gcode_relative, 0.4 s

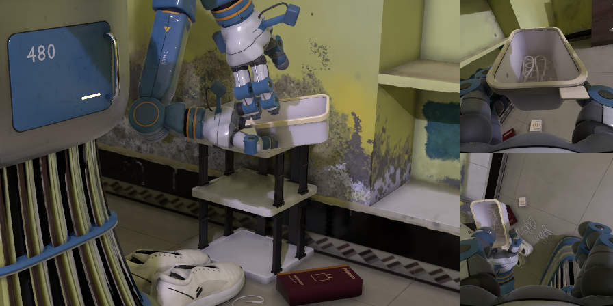R 341 264 609, 23 46 -86, 30 -87 -38, 100, tips 0 -62 116, 15 60 117, -15 60 117. L 240 420 483, 88 48 -3, 45 -85 -27, 65, tips 0 46 116, 15 -43 117, -15 -41 117. Camera 954 -709 844, -55 78 -29, 82 58 1

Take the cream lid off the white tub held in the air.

T1 G91 G1 X-0.5 Y45.9 Z-18.5 A-3.3 B6.2 C-3.2 S99.9
T2 G91 G1 X45.4 Y-57.0 Z8.5 A3.6 B1.8 C-11.2 S49.9
